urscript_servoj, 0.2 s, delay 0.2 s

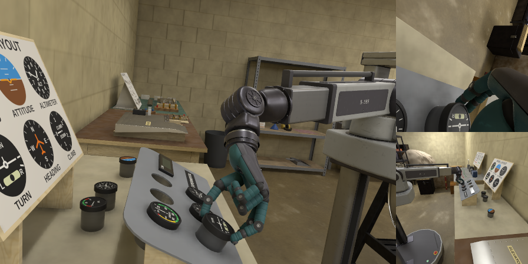R joints -8 85 117 36 -64 -143, 724 182 129, 72 10 -69, -45 82 -35, 52, tips 15 13 123, 24 79 123, 6 80 123, -8 29 64, -17 31 57. Torso joints 669. Base. Camera 1009 572 368, -48 -86 -18, -88 47 11
servoj([-0.1324, 1.4814, 0.117, 0.6307, -1.1150, -2.4878])
rq_move(114)
set_thumb([0.015, 0.013, 0.123])
set_index([0.024, 0.079, 0.123])
set_middle([0.006, 0.080, 0.123])
set_ring([-0.008, 0.029, 0.064])
set_little([-0.017, 0.031, 0.057])
set_torso([0.669])
set_base([0.000, 0.000, 0.0000])

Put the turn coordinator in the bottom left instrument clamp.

servoj([-0.1275, 1.4607, 0.123, 0.6380, -1.1009, -2.5058])
rq_move(154)
set_thumb([0.017, 0.044, 0.114])
set_index([0.021, 0.057, 0.120])
set_middle([0.006, 0.064, 0.120])
set_ring([-0.009, 0.029, 0.063])
